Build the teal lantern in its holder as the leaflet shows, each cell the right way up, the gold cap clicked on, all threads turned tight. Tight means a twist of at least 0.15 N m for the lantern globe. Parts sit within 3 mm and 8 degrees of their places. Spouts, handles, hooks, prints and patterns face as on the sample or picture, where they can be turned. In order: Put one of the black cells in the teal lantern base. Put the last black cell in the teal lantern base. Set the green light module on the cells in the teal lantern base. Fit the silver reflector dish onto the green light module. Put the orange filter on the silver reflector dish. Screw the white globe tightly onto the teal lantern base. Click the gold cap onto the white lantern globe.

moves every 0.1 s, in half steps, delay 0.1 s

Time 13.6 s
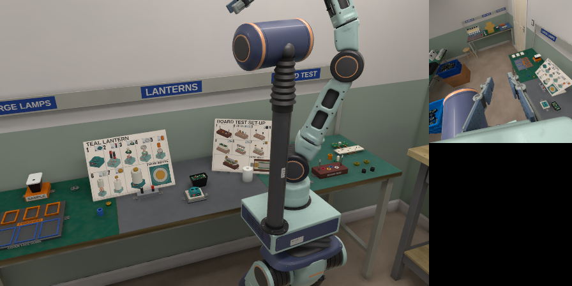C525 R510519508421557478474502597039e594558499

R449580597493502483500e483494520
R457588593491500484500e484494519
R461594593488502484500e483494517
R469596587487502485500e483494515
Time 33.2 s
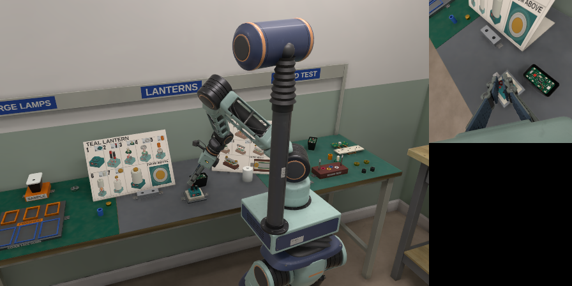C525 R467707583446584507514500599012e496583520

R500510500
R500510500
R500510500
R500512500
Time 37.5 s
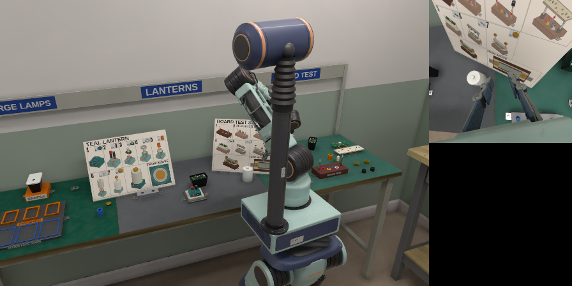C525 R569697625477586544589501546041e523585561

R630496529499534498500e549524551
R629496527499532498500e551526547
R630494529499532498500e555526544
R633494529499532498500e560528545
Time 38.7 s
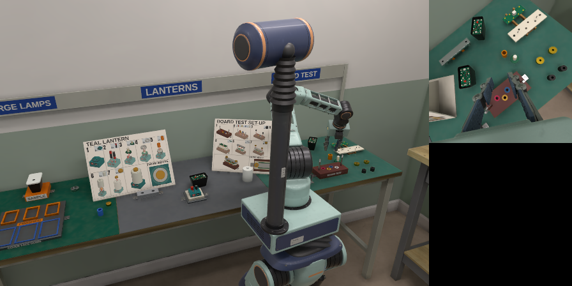C525 R653698644506589546599501485041e569609587

R563520521502510499500
R539518516
R517510510
hold
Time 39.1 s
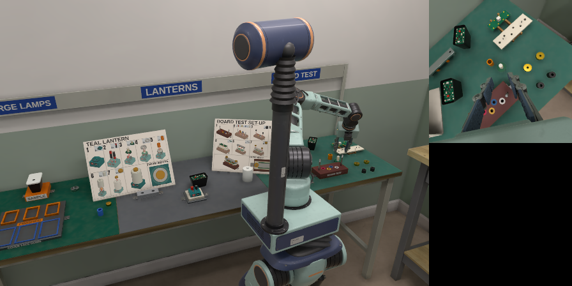C525 R663701647508589546598501481041e578615588

hold
hold
hold
R503512510500500500483
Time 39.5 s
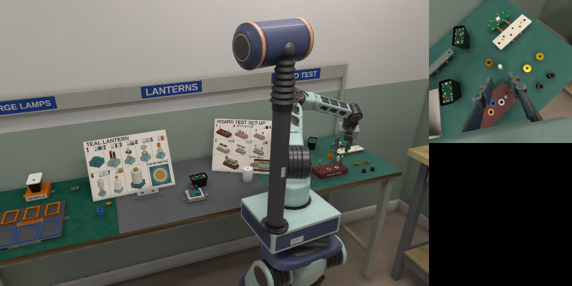C525 R663701647509588546598501481041e577614588

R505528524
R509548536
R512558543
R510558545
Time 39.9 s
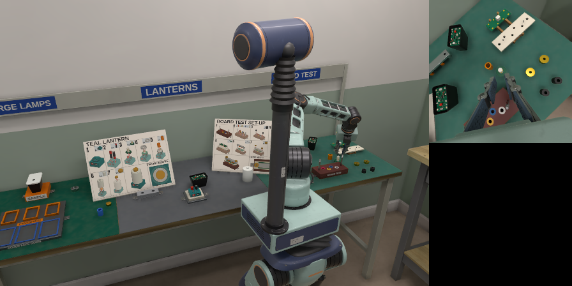C525 R664710654508589546598501481024e582622589

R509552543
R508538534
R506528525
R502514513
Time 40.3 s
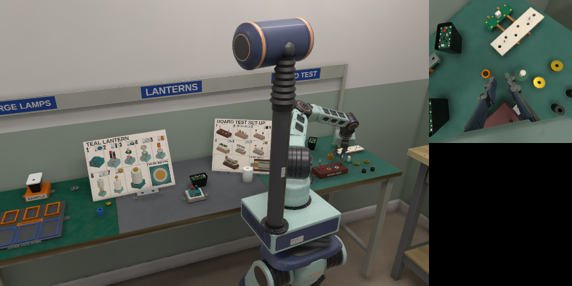C525 R666719662508589546598501481024e587631589

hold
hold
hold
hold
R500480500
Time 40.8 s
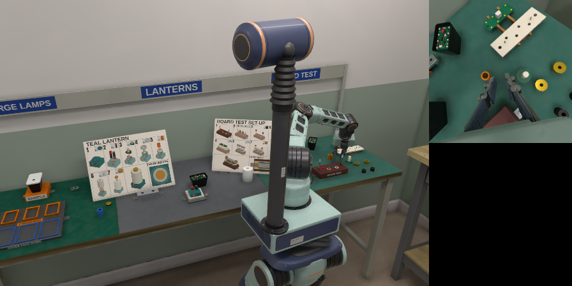C525 R666720662508588546598501481024e587632589

R502460499502502499517
R502448493503504498500
R505452484506506498500
R514458465509510499500e476464498
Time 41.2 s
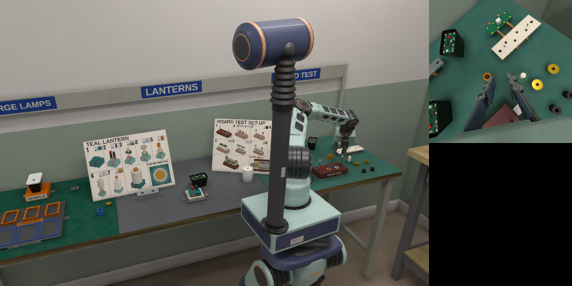C525 R667711661510587548598500479041e584625589

R520466446509514499500
R524470435510516497500
R526474434510514497500
R524486445508512497500
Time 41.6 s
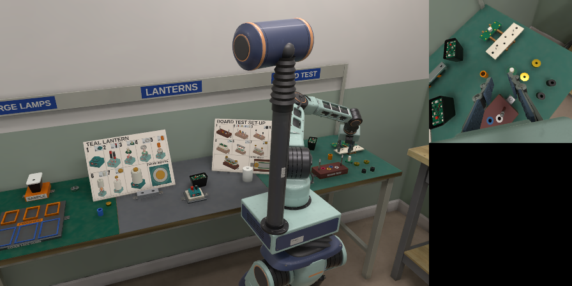C525 R671704649517583553595500469041e580616588

R518498467503508498500
R515510489502504499500
R512516503
R506514505
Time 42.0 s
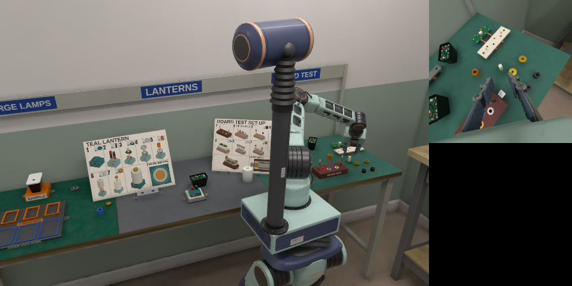C525 R675704644521581555593500464041e581616587

hold
hold
hold
hold
R507510512500498500490
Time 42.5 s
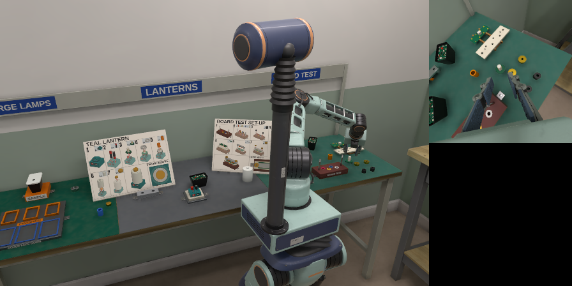C525 R675705644521581555593500464041e581616587

R513522525500494500500
R518536539500490500500
R520540547502488499500
R517544547502492499500
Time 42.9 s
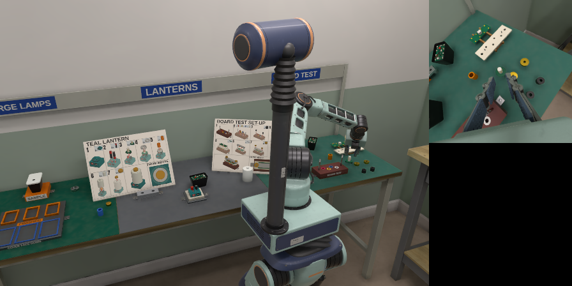C525 R678711650518581556595500469031e589624587

R515544541500496500500
R511536532
R508526524
R502512513
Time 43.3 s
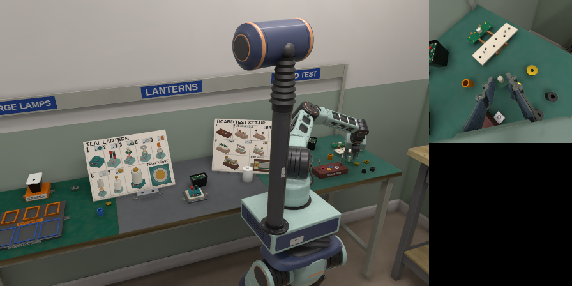C525 R681719658516581556596500472031e595633587

R501504504502500499500
R500500500
hold
hold
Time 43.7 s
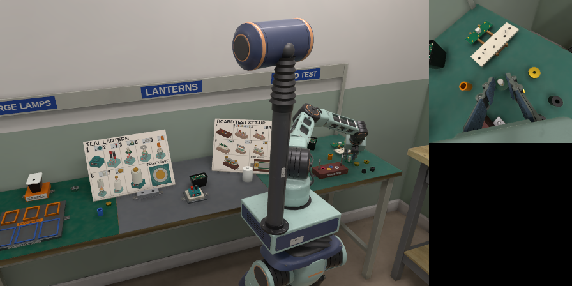C525 R682720660516581556596500472031e595633587

hold
R500500500500500500478
hold
hold
hold
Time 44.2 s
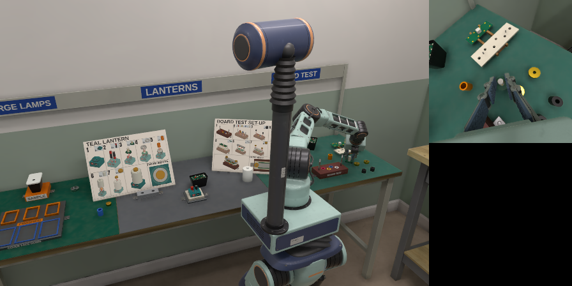C525 R681720660516581556596500472014e595633587

hold
hold
hold
hold
R493480498
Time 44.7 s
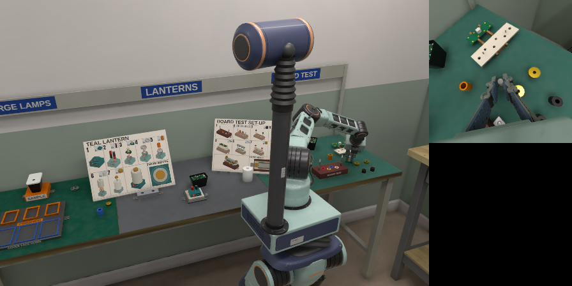C525 R681720660516581556596500472013e595633587

R482458493
R457444485500498500500
R429444477500496500500e425438510
R405448468498494501500e406434507
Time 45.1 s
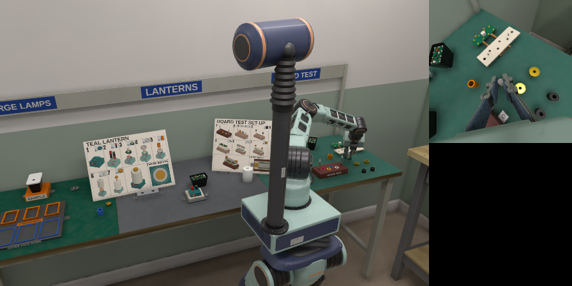C525 R675711657516580557596500473013e584622588

R388454463498492501500
R381458458498492501500
R381462458498492501500
R379462460498490501500
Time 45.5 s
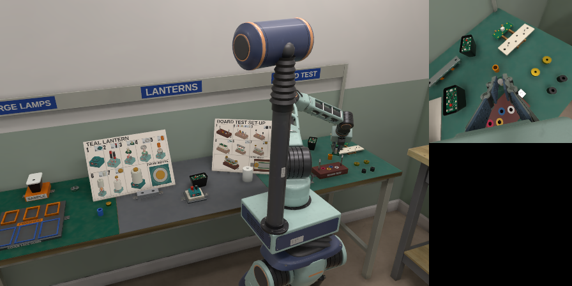C525 R651701649514580558597500478013e562606586

R378464462498490501500e407440464
R378468462497490502500e408448458
R377472464497488502500
R374476463498486501500
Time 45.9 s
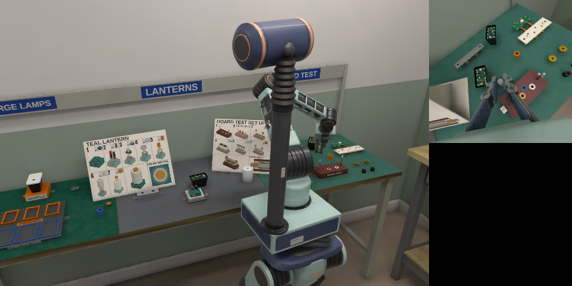C525 R625694641509581559599500484013e543594577

R374480466498486501500e418452436
R369486469498486501500e419460433
R371490473500486500500e427464430
R371494473500484500500e433468425
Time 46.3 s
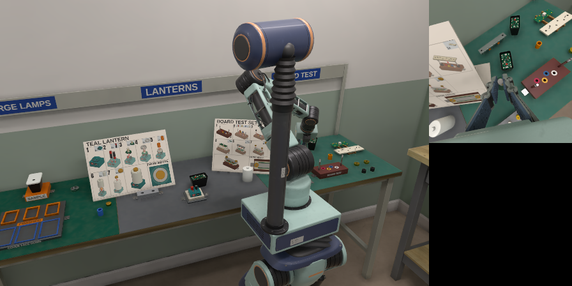C525 R598690633504581559600500494013e525584562

R370500474498484501500e437474424
R369504477498484501500e443480425
R369508479498482501500e448486429
R371514480500482500500e452492434
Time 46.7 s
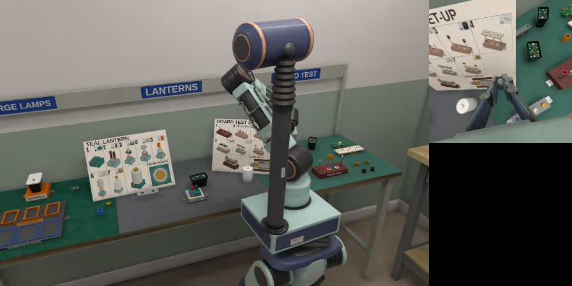C525 R570690628497581559600500506013e512580546

R370514481500482500500e457496435
R372514477500482500500e462498434
R371514473498482501500e465500432
R372512467500482503500e469500431
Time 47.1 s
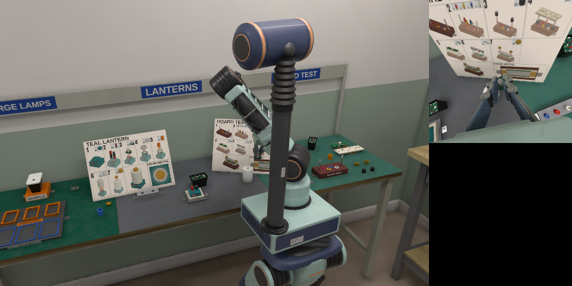C525 R542693623490581558598499519013e503580531

R374510463501482502500e475496429
R379506457500482500500e483494429
R379504450498482501500
R383502442498482501500
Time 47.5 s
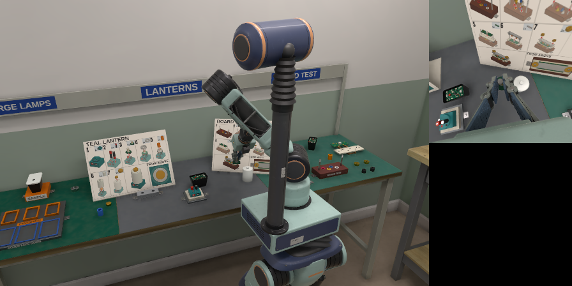C525 R515695614482581556595499532013e499578515

R386500435501482502500
R390496427501482502500
R393496422500482500500e517486428
R402500423498482501500e514490438
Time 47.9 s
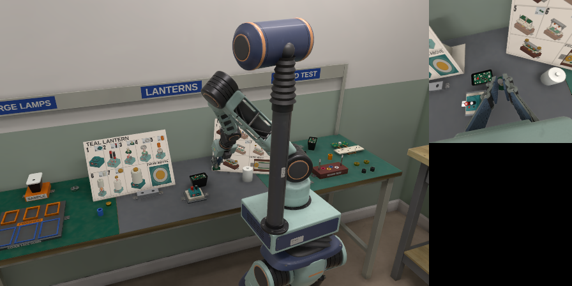C525 R490694599475581553590500543013e502575499

R405506428498484501500e508498447
R427516444500488500500
R445528458500490500500
R469534478
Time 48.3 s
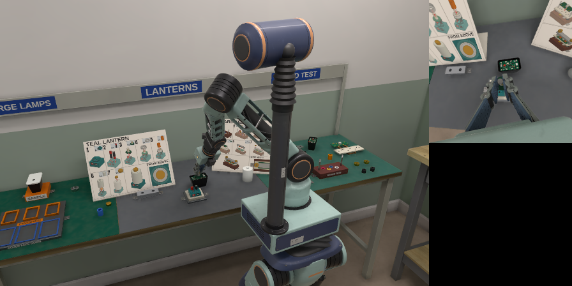C525 R472697585469581550585499553013e500578489

R489534491
R497522500
R500508500
hold
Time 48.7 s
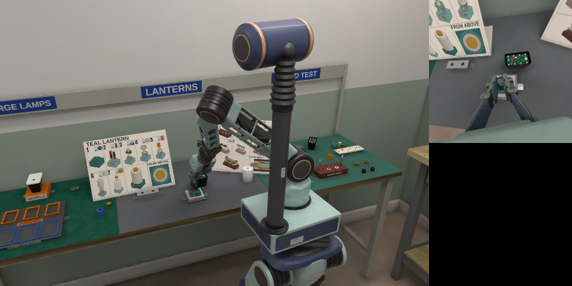C525 R469703583468581550584500554013e495584487

hold
hold
hold
R500504500
R502508499
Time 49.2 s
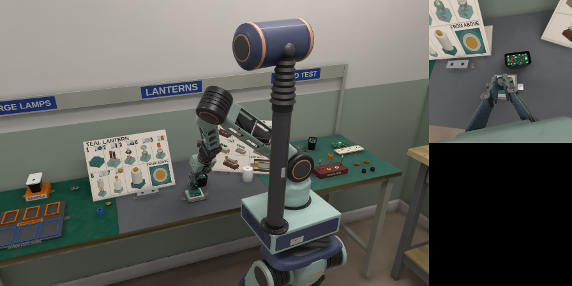C525 R469703583468581550584500554013e495584487

R500510500
R500510500
R500510500
R500508500
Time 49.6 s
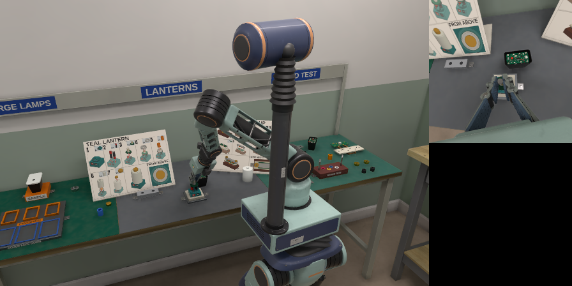C525 R469705583468581550584500554013e493586486

R501508502
R501510502
R500510500
R500510500
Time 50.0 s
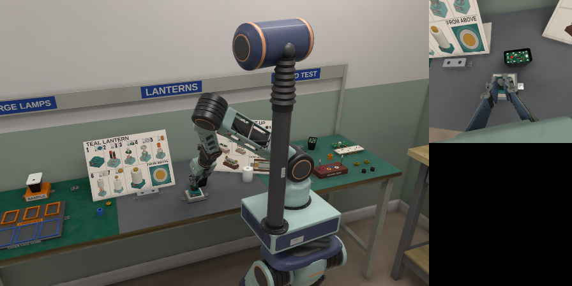C525 R470707583468581550584500554013e492588486

R500512500
R500500500
hold
hold
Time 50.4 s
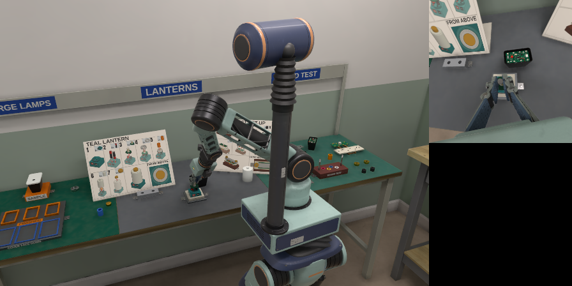C525 R470707583468581550584500554013e492588486

hold
hold
hold
R500500500500500500510
hold
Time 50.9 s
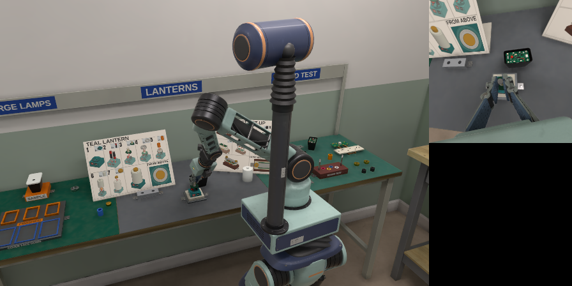C525 R470707583468581550584500554014e492588486

hold
hold
hold
hold
R500490500
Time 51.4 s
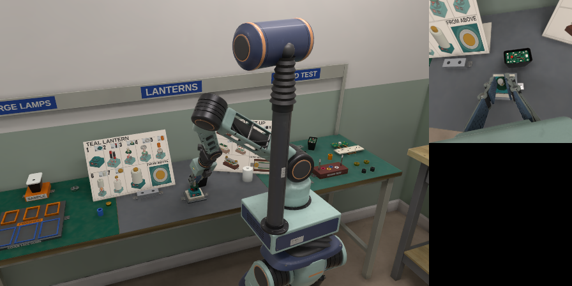C525 R470707583468581550584500554024e492588486

R500478500
R500466500
R500462500
R500466500
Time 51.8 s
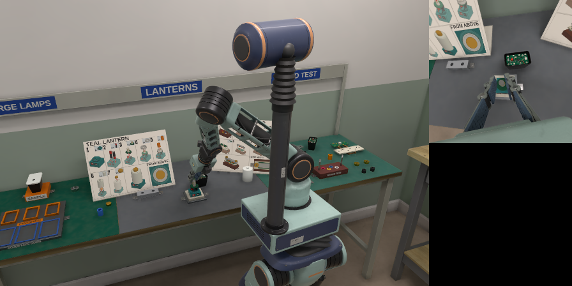C525 R470700583468581550584500554024e498581488

R500474500
hold
hold
R499500498
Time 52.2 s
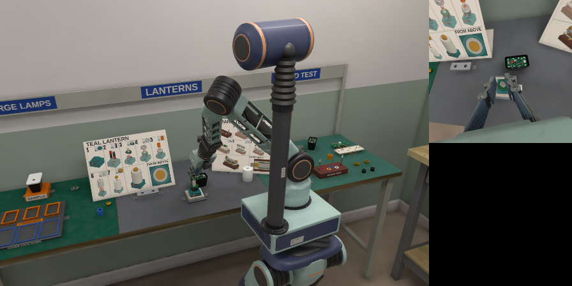C525 R470697583468581550584500554024e502577489

hold
R500500500
B500502500
B500504500
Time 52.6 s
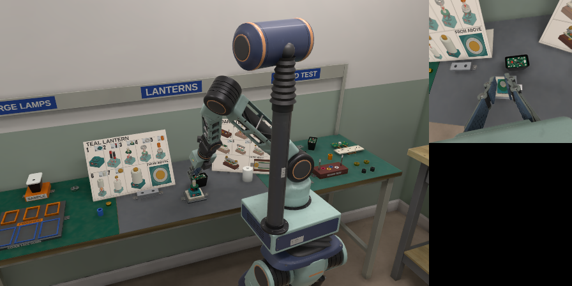C525 R469697583468581550584500554024e502577489

B500507500
B500510500
B500514500
B500517501
